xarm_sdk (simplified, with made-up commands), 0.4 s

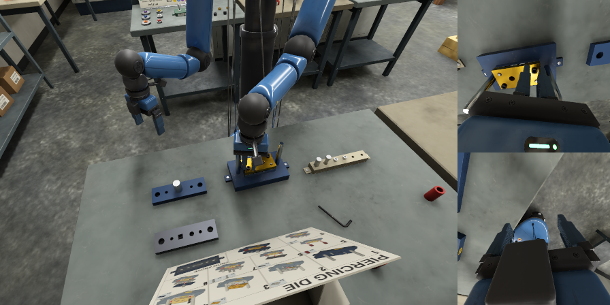R 428 -416 117, 6 -4 -100, -50 -87 0, 94. L 578 -69 84, 1 0 -100, -8 -100 0, 18. Base. Camera 989 -113 645, -64 -3 -77, -2 100 -3
right.set_servo_cartesian([427.9, -416.2, 116.5, -180.0, -4.2, -29.8])
right.set_gripper_position(850)
left.set_servo_cartesian([577.5, -69.1, 84.3, 179.9, -0.4, -4.8])
left.set_gripper_position(159)
base.move(0.0, 0.0, 0.0)

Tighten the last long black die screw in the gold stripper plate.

right.set_servo_cartesian([427.9, -416.1, 116.7, -180.0, -4.2, -29.8])
left.set_servo_cartesian([577.8, -66.6, 84.8, 179.5, -0.1, 47.8])
base.move(0.0, -0.1, 0.0)
